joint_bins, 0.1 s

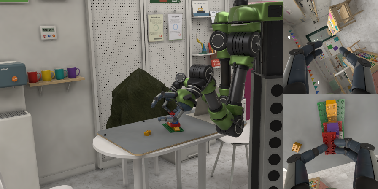R joints 38 -11 128 31 -89 135, 381 -381 855, 2 0 -100, -97 -24 -2, 15, tips 0 -16 129, 12 16 131, -12 15 130. L joints 46 12 135 0 -107 -45, 490 550 1113, 91 28 -29, -39 38 -84, 43, tips 0 30 145, 12 -29 146, -12 -29 146. Torso joints 589. Base. Camera 512 1730 1422, 3 -98 -20, -100 -2 -4

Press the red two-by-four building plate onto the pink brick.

128 128 128 128 128 128 0 128 128 128 128 128 128 128 128 128 128 128 128 128 128 128 87 128 128 128 128 128 128 128 128 128 128 128 128 128
